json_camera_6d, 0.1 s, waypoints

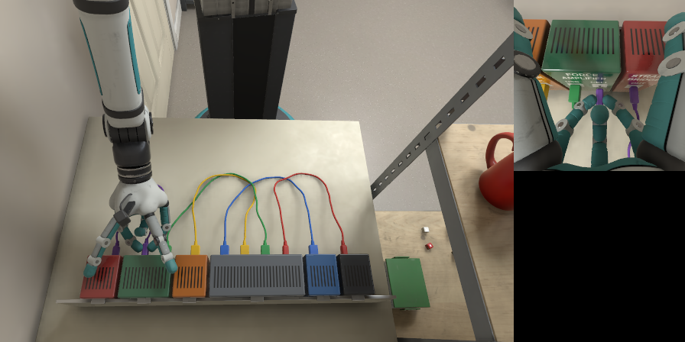R -227 153 679, -1 94 35, -64 -28 72, 90, tips 0 -124 123, 112 -36 129, 8 10 145, 13 -17 93, -11 -5 145. Base. Camera 756, 6 -43 -90
{"arm": {"position": [-0.227, 0.153, 0.679], "rotation": [-0.769, 0.222, -0.600, -0.639, -0.276, 0.718], "gripper": 0.090, "thumb": [0.000, -0.124, 0.123], "index": [0.112, -0.036, 0.129], "middle": [0.008, 0.010, 0.145], "ring": [0.013, -0.017, 0.093], "little": [-0.011, -0.005, 0.145]}, "base": [0.000, 0.000, 0.000]}

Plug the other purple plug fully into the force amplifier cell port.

{"arm": {"position": [-0.226, 0.153, 0.678], "rotation": [-0.765, 0.220, -0.605, -0.644, -0.273, 0.715], "gripper": 0.075, "thumb": [0.000, -0.124, 0.122], "index": [0.112, -0.036, 0.129], "middle": [0.005, 0.007, 0.142], "ring": [0.013, -0.017, 0.093], "little": [-0.007, -0.002, 0.141]}, "base": [0.000, 0.000, -0.001]}
